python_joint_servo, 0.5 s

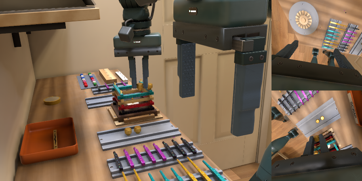R joints 99 31 -104 86 -81 81 -18, 515 -147 125, 0 0 -100, 94 -33 0, 17. L joints 111 36 -110 81 -72 86 -138, 532 207 201, 0 0 -100, 0 -100 0, 110. Torso joints 366. Base. Camera 695 470 322, -25 -91 -32, -96 28 -6
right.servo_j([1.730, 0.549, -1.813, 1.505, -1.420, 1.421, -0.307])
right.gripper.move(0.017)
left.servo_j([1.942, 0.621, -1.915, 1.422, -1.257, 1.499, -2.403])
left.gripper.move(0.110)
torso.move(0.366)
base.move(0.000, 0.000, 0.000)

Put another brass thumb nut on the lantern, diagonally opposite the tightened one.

right.servo_j([1.713, 0.690, -1.791, 1.444, -1.445, 1.466, -1.587])
right.gripper.move(0.009)
